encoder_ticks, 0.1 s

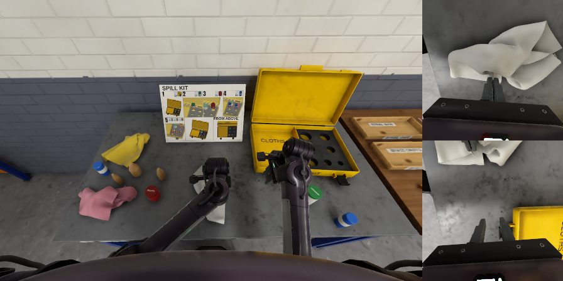R joints -4 -6 6 116 11 -109 -107, 418 -226 112, 5 16 -99, 100 0 5, 30. L joints 7 -2 -49 94 48 -99 -88, 384 -36 51, 1 -8 -100, 100 0 1, 2. Torso joints 861. Base. Head 0 52. Camera 130 -1 716, 62 0 -78, 0 -100 0
1998,1978,2115,3364,2171,808,833,30,2131,2024,1488,3115,2592,919,1047,2,861,0,0,2048,2048,2634

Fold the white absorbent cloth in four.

1998,1978,2113,3364,2171,808,834,30,2126,2047,1493,3160,2605,894,1066,3,861,0,0,2048,2048,2634
